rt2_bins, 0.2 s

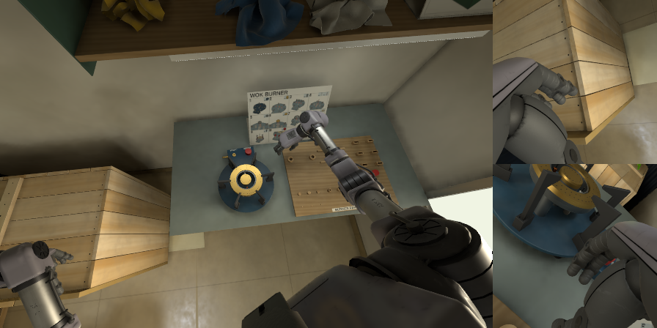R 440 -405 116, 0 1 -100, 26 97 1, 49, tips 15 15 124, 23 79 125, 5 79 125, -11 40 66, -27 38 59. L 410 524 292, -54 21 -81, -84 -13 52, 96, tips 15 12 123, 26 -105 124, 5 -106 125, -16 -106 122, -40 -102 103. Base. Camera 208 -29 943, 31 -19 -93, -53 -85 0

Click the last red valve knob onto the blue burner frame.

0 128 128 128 128 128 128 124 128 128 128 128 128 128 128 128 128 128 128 128 128 128 128 128 128 128 128 128 128 0 128 128 128 128 128 128 128 128 128 128 128 128 128 128 128 128 128 128
